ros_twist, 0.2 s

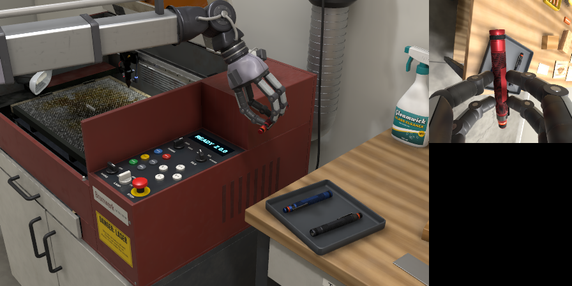R 395 -797 206, -21 -52 -83, -45 -70 55, 13, tips 19 -15 146, 18 14 147, -18 15 146, -18 -14 146. Camera -714 -724 746, 87 4 -48, 5 -100 0

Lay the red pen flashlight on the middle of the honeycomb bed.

twist: {linear: {x: 0.185, y: 0.218, z: 0.052}, angular: {x: -0.32, y: 0.18, z: 0.78}}
gripper: {position: 0.000}
thumb: {thumb_x: 0.000, thumb_y: 0.000, thumb_z: 0.000}
index: {index_x: 0.000, index_y: 0.000, index_z: 0.000}
middle: {middle_x: 0.000, middle_y: 0.000, middle_z: 0.000}
ring: {ring_x: 0.000, ring_y: 0.000, ring_z: 0.000}
